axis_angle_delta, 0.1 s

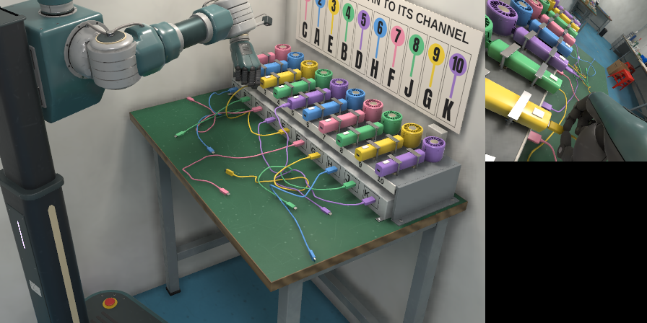R 595 -93 114, -2 0 -100, -47 -88 0, 0, tips 17 38 106, 19 52 108, 6 44 69, -10 41 62, -21 40 56. Base. Camera -626 -1095 892, 64 54 -55, 65 -76 0

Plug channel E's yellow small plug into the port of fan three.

position: 0.3 -0.1 0.0; rotation: 0.11 -0.99 0.11 0.1; gripper: 0.0; thumb: 0.1 0.4 -0.2; index: 0.1 -0.5 -0.3; middle: 0.0 0.0 -0.1; ring: 0.0 0.0 0.0; little: 0.0 0.0 0.0
base: 0.0 0.0 0.0
